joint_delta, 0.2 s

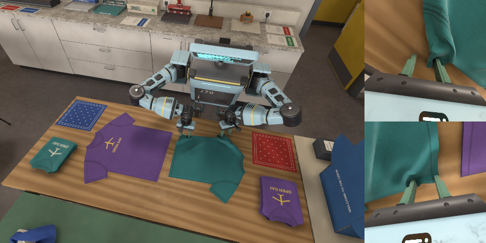R joints 111 40 -102 131 74 -81 94, 353 -141 817, 1 -1 -100, -1 -100 1, 45. L joints 128 29 -121 141 73 -67 144, 285 121 818, 0 0 -100, 50 -86 1, 43. Torso joints 389. Base. Camera 1175 -28 1865, -66 -11 -74, -20 98 4

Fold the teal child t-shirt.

R500500500500500500500505 L500500500500500500500506 B500500500
